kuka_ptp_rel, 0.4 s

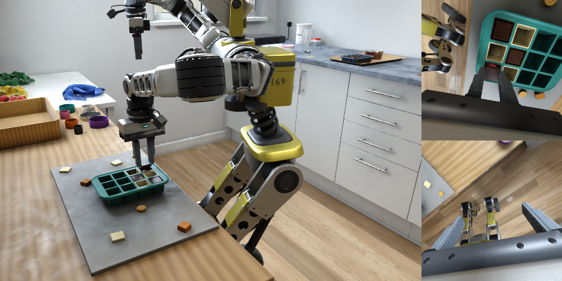R joints 140 48 -108 110 -53 98 -121, 353 -196 297, 0 0 -100, 0 -100 0, 110. L joints 110 57 -116 128 -87 76 0, 343 212 68, 0 0 -100, 93 38 0, 26. Torso joints 340. Base. Camera 298 1092 480, -14 -91 -38, -99 16 -1

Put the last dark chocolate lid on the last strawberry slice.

L: PTP_REL {A1 -0.90, A2 -0.24, A3 -0.40, A4 0.08, A5 -1.12, A6 -0.73, A7 -0.07}
L: GRIP(23.9)
